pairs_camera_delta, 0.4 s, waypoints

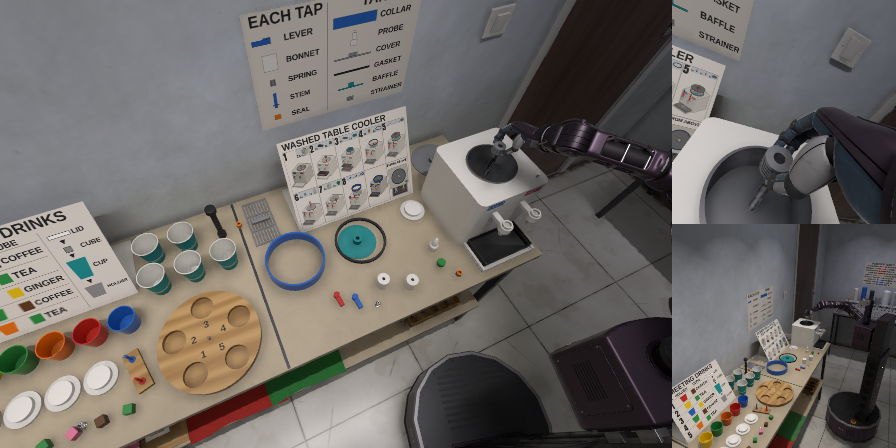R 452 -212 966, -34 37 86, -8 -93 37, 25, tips 13 19 104, 20 57 105, 6 56 105, -9 36 47, -18 35 43. Base. Camera 988, 2 -53 -85

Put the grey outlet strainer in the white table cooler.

position x=+5 y=+3 z=+9 rotation rx=-2.3 ry=+0.9 rz=-0.6 grip=-15 thumb thumb_x=+1 thumb_y=+12 thumb_z=-3 index index_x=-1 index_y=-6 index_z=-2 middle middle_x=+0 middle_y=-4 middle_z=-2 ring ring_x=+0 ring_y=+0 ring_z=+0 little little_x=+1 little_y=-1 little_z=+1 | base forward=+0 left=+0 turn_left=+0.0
